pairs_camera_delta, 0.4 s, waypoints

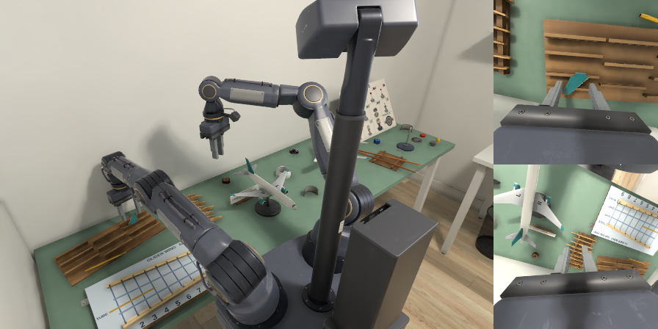R -99 -39 1076, 6 89 46, -48 43 -77, 23. L -447 190 1208, 9 88 47, -69 39 -61, 52. Base. Camera 848, -1 -85 -53

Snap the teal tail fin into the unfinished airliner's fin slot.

R: position x=+0 y=+0 z=+0 | L: position x=+2 y=+19 z=+13 rotation rx=+0.0 ry=-0.4 rz=-0.3 | base forward=+0 left=+0 turn_left=+0.0
